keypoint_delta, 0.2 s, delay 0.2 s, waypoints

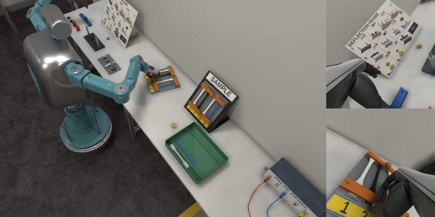R -68 1250 1092, 0 100 1, 99 0 10, 0, tips 22 39 104, 20 50 105, 7 45 63. L -678 1110 1721, 0 100 0, -96 0 -28, 96, tips 15 12 123, 21 -106 124, 4 -106 125. Base. Camera 1281, 0 83 56, 100 0 0

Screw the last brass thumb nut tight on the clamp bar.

R501500496498500500498500500t496501500i499505500m500499502 L499500499501499500501499498 B500500500
